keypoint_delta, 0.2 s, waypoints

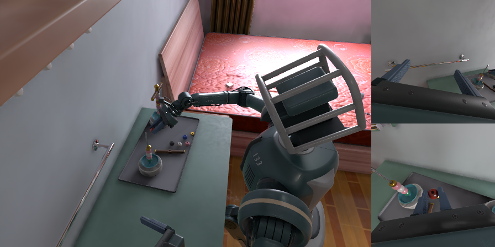R -155 850 888, -73 61 -29, -36 1 93, 24. L -134 611 263, -86 14 49, 51 16 85, 110. Base. Camera 1769, 0 68 74, 100 0 0

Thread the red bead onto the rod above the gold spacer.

R499419451500501508514501462 L500500500 B500500500
